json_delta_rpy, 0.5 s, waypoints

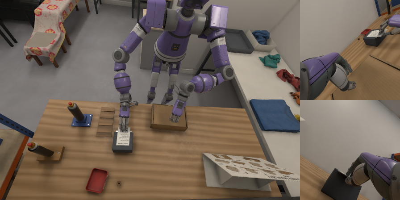R 611 -304 78, 85 4 -53, 53 2 85, 4, tips 15 37 125, 21 55 126, 4 56 126, -13 54 122. L 525 -7 126, 9 -3 -100, -95 28 -9, 30, tips 14 -25 125, 21 -70 125, 4 -70 125, -13 -70 122. Base. Camera 924 -242 937, -53 9 -84, -3 99 12

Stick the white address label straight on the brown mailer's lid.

{"right": {"position": {"x": -0.1, "y": -0.1, "z": -0.3}, "grip": 0.00, "thumb": {"thumb_x": 1.4, "thumb_y": 18.9, "thumb_z": -7.1}, "index": {"index_x": -1.0, "index_y": -12.1, "index_z": -4.1}, "middle": {"middle_x": -0.1, "middle_y": -5.5, "middle_z": -2.5}, "ring": {"ring_x": 0.8, "ring_y": -6.4, "ring_z": -1.5}}, "left": {"position": {"x": 0.1, "y": 0.0, "z": -0.1}, "rotation": {"roll": 0.0, "pitch": 0.0, "yaw": 0.5}, "thumb": {"thumb_x": 0.2, "thumb_y": 0.1, "thumb_z": 0.0}, "middle": {"middle_x": 0.0, "middle_y": 0.0, "middle_z": -0.7}}, "base": {"forward": 0.1, "left": -0.3, "turn_left": 0.0}}
